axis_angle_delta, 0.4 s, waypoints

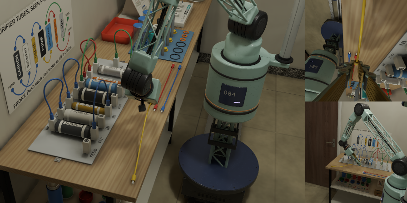R 468 -335 108, -69 0 -72, 2 -100 -2, 13. Base. Camera 1765 -29 1075, -79 -18 -59, -26 96 5

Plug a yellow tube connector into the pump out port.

position: -2.3 -5.6 1.9; rotation: 0.03 -1.00 0.06 24.9; gripper: 0.0
base: 0.0 0.0 0.0
